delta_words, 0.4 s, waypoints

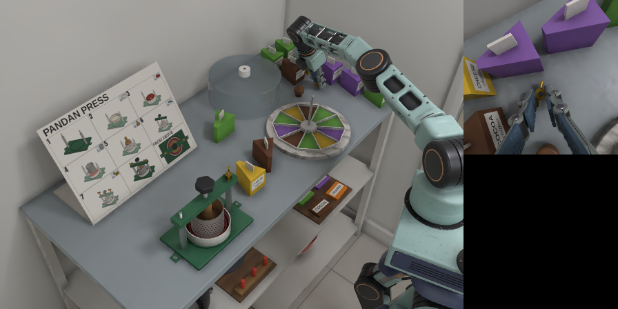R 320 1058 1491, 36 90 25, 58 0 -81, 17. Base. Camera 1941, 0 69 72, 100 0 0

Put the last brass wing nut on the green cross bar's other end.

R left 42 up 140 near 72 ccw 9 close 7 B500500500
